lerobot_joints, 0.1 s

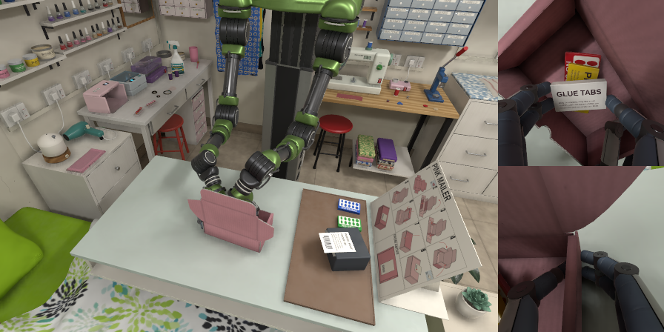R joints -14 23 72 45 -55 66, 742 2 332, 71 10 -70, 13 -99 0, 6, tips 0 -16 144, 12 7 147, -12 7 145. L joints -6 30 78 21 -74 148, 693 117 369, -1 0 -100, 78 -62 -1, 66, tips 0 40 145, 12 -45 147, -12 -41 147. Torso joints 578. Base. Camera 1283 421 1156, -70 -33 -63, -43 90 2
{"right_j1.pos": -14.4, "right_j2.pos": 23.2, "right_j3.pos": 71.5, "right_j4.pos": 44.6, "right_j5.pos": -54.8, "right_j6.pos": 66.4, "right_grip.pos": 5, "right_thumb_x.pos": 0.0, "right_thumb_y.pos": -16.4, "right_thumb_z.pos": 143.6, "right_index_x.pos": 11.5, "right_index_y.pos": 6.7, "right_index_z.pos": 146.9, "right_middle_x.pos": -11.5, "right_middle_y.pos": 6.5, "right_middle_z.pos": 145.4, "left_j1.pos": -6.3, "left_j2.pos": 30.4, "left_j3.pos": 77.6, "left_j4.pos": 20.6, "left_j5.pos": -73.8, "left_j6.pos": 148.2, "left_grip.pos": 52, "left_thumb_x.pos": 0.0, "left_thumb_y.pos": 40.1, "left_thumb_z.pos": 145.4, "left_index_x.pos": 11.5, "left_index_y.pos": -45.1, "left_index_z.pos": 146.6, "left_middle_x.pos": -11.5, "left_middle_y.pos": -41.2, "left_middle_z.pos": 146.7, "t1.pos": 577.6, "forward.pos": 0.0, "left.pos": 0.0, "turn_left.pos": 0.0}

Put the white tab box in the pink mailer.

{"right_j1.pos": -14.3, "right_j2.pos": 23.2, "right_j3.pos": 71.2, "right_j4.pos": 44.7, "right_j5.pos": -54.8, "right_j6.pos": 66.2, "right_grip.pos": 0, "right_thumb_x.pos": 0.0, "right_thumb_y.pos": -11.9, "right_thumb_z.pos": 142.2, "right_index_x.pos": 11.5, "right_index_y.pos": 0.2, "right_index_z.pos": 143.7, "right_middle_x.pos": -11.5, "right_middle_y.pos": 5.6, "right_middle_z.pos": 145.1, "left_j1.pos": -6.3, "left_j2.pos": 29.7, "left_j3.pos": 76.1, "left_j4.pos": 20.9, "left_j5.pos": -71.6, "left_j6.pos": 147.4, "left_grip.pos": 41, "left_thumb_x.pos": 0.0, "left_thumb_y.pos": 31.8, "left_thumb_z.pos": 144.5, "left_index_x.pos": 11.5, "left_index_y.pos": -37.0, "left_index_z.pos": 146.5, "left_middle_x.pos": -11.5, "left_middle_y.pos": -33.6, "left_middle_z.pos": 146.3, "t1.pos": 577.5, "forward.pos": 0.0, "left.pos": -0.2, "turn_left.pos": 0.0}
